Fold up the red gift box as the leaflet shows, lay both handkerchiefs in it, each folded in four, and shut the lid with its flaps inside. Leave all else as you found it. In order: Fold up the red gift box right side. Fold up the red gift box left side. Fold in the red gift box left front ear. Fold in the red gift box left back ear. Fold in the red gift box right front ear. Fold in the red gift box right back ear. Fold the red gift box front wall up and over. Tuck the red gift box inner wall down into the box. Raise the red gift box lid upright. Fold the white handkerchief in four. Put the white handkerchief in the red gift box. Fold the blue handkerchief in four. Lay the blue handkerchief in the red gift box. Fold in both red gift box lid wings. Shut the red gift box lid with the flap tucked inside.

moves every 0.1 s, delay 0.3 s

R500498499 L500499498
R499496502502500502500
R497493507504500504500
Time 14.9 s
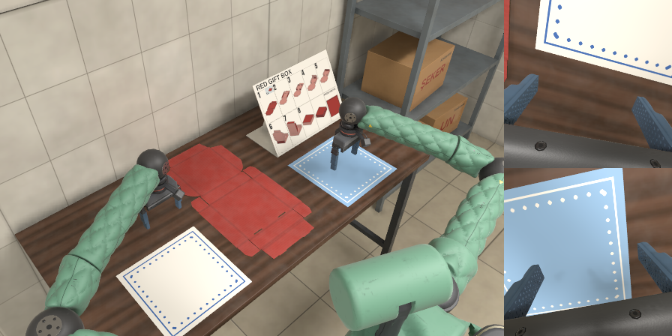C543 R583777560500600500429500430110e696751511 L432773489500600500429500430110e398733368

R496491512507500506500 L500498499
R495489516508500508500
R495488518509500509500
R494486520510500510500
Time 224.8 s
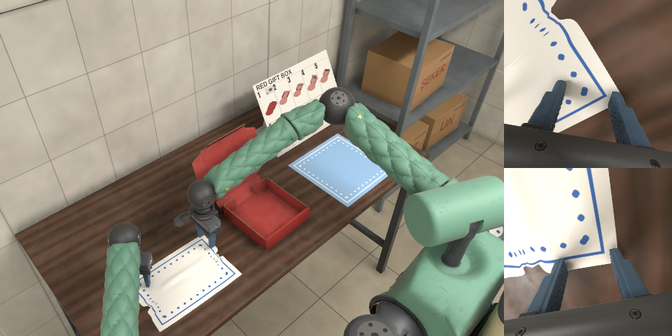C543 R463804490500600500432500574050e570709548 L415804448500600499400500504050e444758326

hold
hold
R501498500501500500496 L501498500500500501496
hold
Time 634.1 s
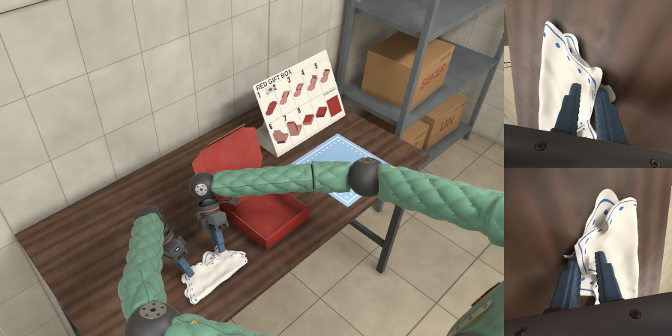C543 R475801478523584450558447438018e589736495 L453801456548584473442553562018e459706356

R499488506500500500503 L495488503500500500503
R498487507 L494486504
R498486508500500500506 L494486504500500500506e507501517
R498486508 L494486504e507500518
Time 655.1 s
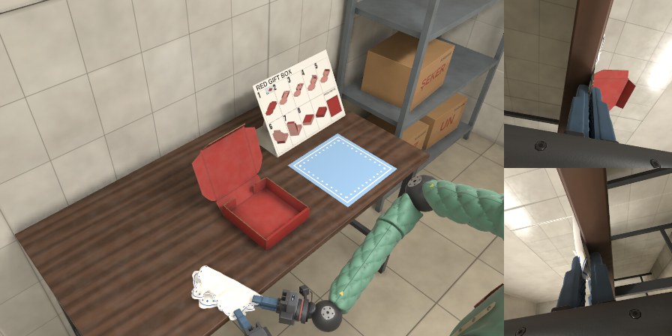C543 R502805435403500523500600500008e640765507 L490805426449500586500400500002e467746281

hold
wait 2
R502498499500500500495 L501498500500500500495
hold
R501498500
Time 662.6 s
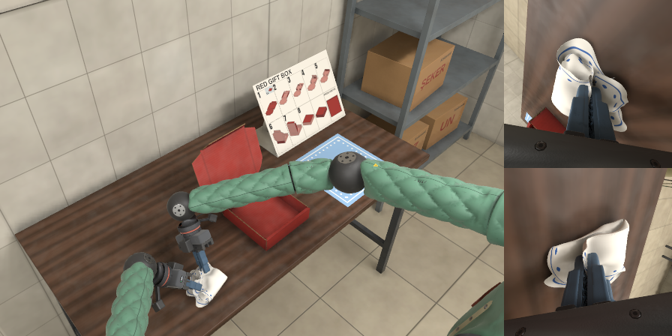C543 R466800457531582451574447459002e573721485 L462801444564574522426553542002e452711317

hold
R500499501499500499500 L499498502499500499500
R498499502498500498500 L497498503499500498500
R497499503499500498500 L496498503499500498500
R498498503500500498500 L498499502499500498500
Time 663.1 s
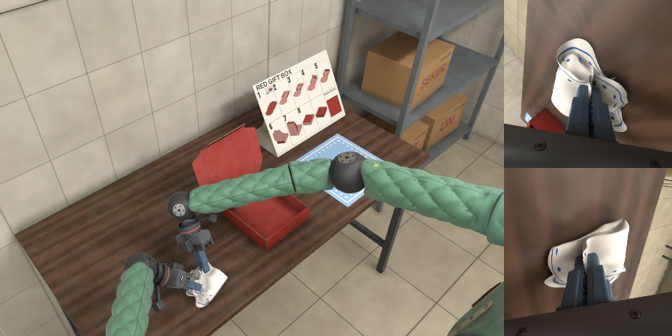C543 R466800457531582451574447459002e573721485 L462801444564574522426553542002e452711317

L499498501
hold
R502498500
hold
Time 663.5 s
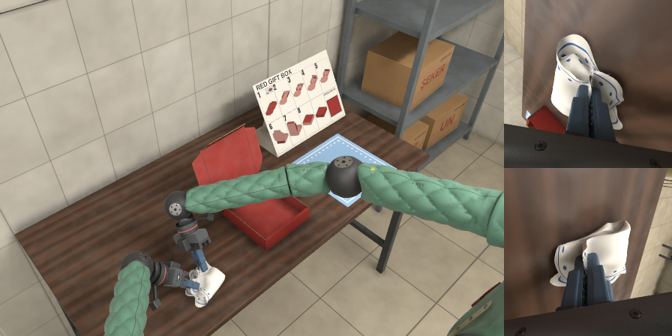C543 R464800458533580450573445459002e570722481 L460801445566572521427555541002e453712319

hold
R501498500500500500512 L501498500500500500512
R501497500500500500516 L501497500500500500516
R502496500 L501496500
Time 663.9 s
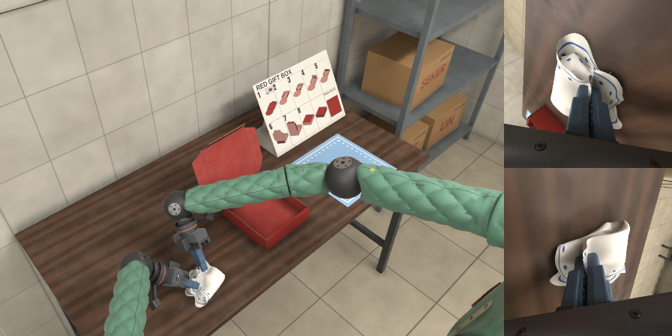C543 R464800458533580450573444460002e569722481 L460801445567572520428556541002e453712319

R502496500 L501496500
R502496501 L501496500
L500496499
R501495502 L498495498
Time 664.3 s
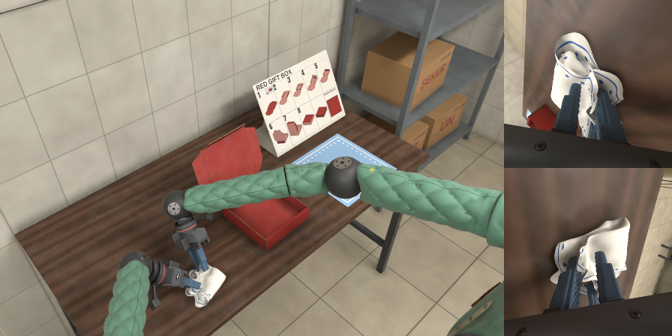C543 R464799458534580450572444460018e569722480 L460801445567572520428556541018e453712319

R499493503 L497494498
R498490505 L494491498
R498488506500500500503 L492489497500500500503
R498487508 L491488497
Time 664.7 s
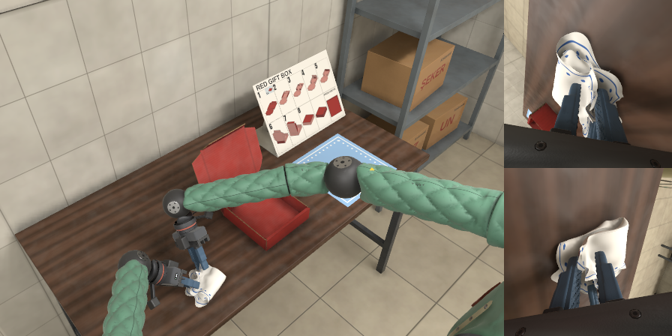C543 R463798459533580450572444460018e569721480 L459799445567572520428556541018e453711319

R497486508500500500506 L491488497500499500506e500498508
R497486508 L490487496e499498510
R498486507 L490486496e500499508
R499490504 L495491497e501505508
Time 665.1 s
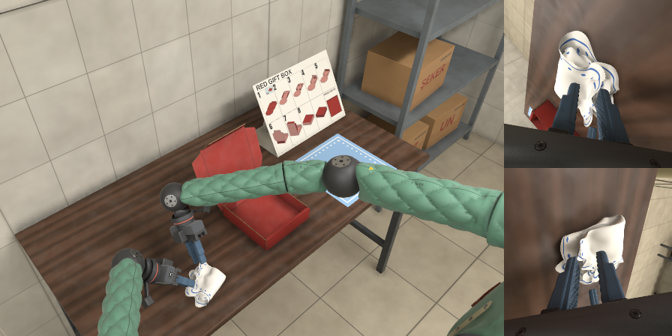C543 R461794462534580450572444460024e568719479 L455796444567572521428556541024e452710318

L499495499
hold
hold
R505498498502501504505 L505497501501501504503
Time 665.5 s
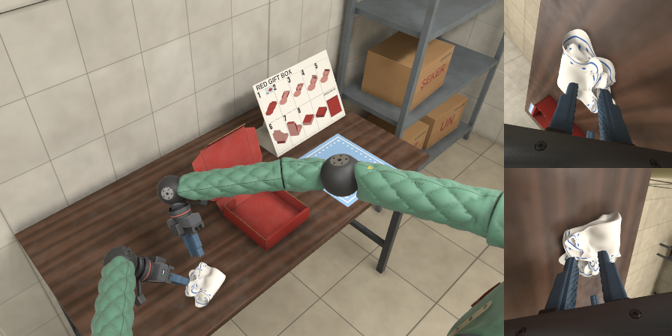C543 R459790464534580450572444460024e566717478 L452792442567572521427556540024e452707316

R508497496503502507511e510498513 L508495501502501508505
R511496496504502509500 L509494501502500510500
R510497494504502509506 L509495500503500510500
R510497494505503510500 L509496500503500510500
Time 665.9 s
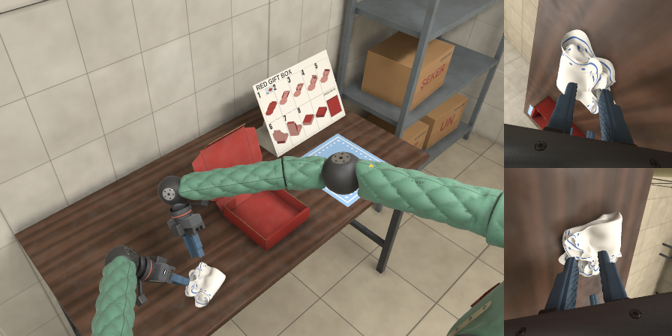C543 R460790464531581451574447458034e567717480 L452792443564574521426553541029e452707316

R509498494505503510507 L509497500503500510505
R509498494505503510500 L509497501503500511500e499492503
R508499493504503510506 L509498501504500511503
R508498494504503510500e515498512 L510498501504500511500
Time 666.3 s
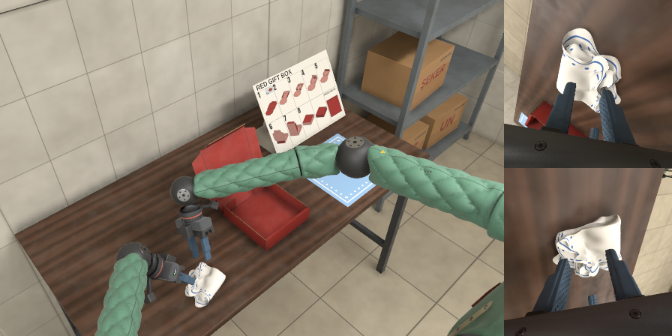C543 R464790462518588456578460452048e578714492 L456791443553581524419540543034e451703312

R508498494504503510506 L510498500503500511500
R507498494505503510500 L510498501503500511500
R506500495505503510500 L510500500503500511500
R505501494505503510500 L510502501503500510500
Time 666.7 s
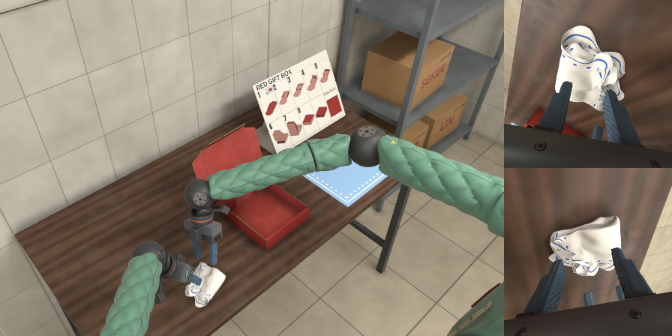C543 R467790459503592461581475447060e587711501 L459790443540587529414525545037e451698309

R505505495504503509500 L509505501503500510503
R505509495504502509500 L508507501503500510500
R505510497504502508500 L508507500502500509500
R503506497 L506505500501500505500
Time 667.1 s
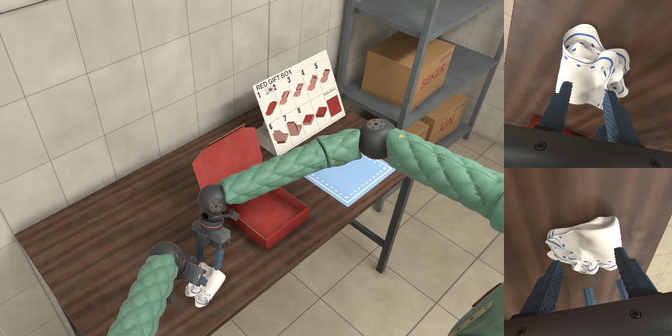C543 R469790457488594468581490442060e594709507 L463791443527591532411510545037e451695307

R502501499
hold
L501498499
hold
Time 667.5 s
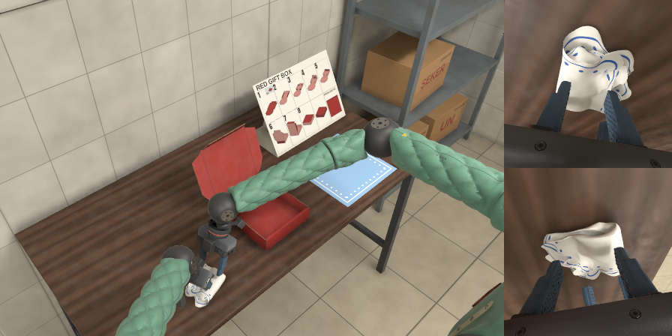C543 R470794455480594472580500440060e598710510 L465794444518592535411500546040e451694308

hold
hold
hold
R500504499500501501497e492505494 L501504500500501500497
R500510498e492509493 L502510500
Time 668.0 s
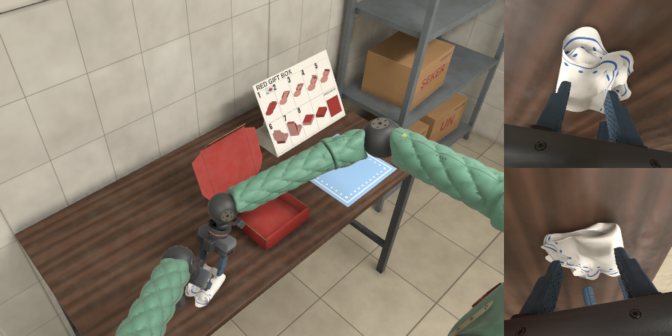C543 R470794455480594472580500440060e598710510 L465794444518592535411500546040e451694307

R500513498 L502514500
R501513499 L501513500
R501512500 L501512500
R502511500 L502510500e500507509
R501509499 L502509500
